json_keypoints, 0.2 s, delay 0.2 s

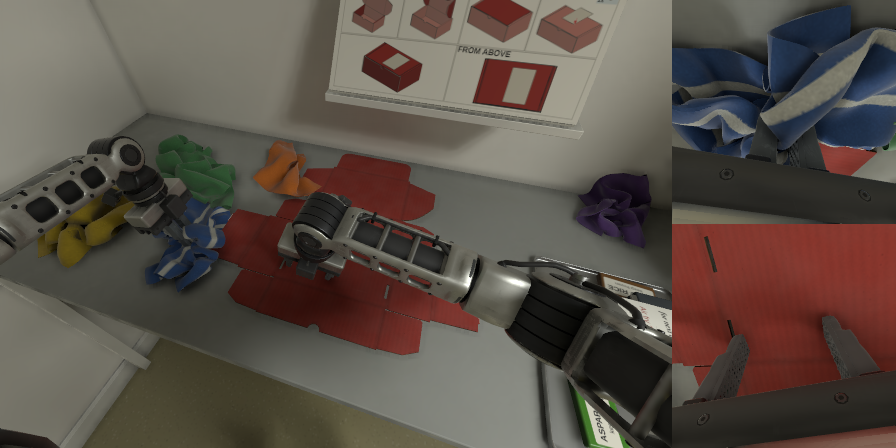R 426 110 865, 25 19 -95, -11 -97 -22, 70. L 461 381 861, -2 -24 -97, 99 -15 1, 11. Base. Head 9 49. Camera 115 10 1358, 65 10 -75, 15 -99 0
{"right": {"points": [396.6, 87.3, 978.7, 430.8, 153.8, 874.6, 421.4, 66.9, 854.6]}, "left": {"points": [463.8, 410.0, 977.6, 476.3, 378.4, 861.4, 445.5, 383.2, 861.0]}, "base": [0.0, 0.0, 0.000], "head": [0.150, 0.850]}

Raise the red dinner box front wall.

{"right": {"points": [398.3, 84.5, 966.7, 432.2, 152.9, 863.7, 422.4, 65.7, 842.2]}, "left": {"points": [468.4, 430.7, 974.9, 477.3, 400.3, 858.4, 451.2, 404.3, 858.4]}, "base": [0.0, 0.1, 0.001], "head": [0.150, 0.849]}
